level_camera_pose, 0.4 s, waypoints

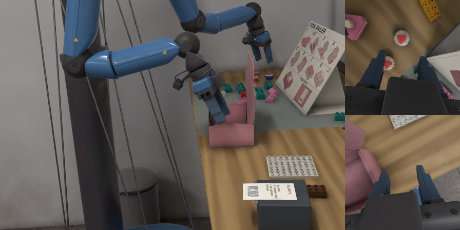R 113 478 1360, 40 91 -13, -31 1 -95, 48. L 369 507 2151, 24 95 17, 59 0 -81, 57. Base. Camera 611, -2 33 94, 100 6 0
R528620590540591487469501405048 L592627788524595517559500419057 B500500500

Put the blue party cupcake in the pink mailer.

L598642793525595518560500420057
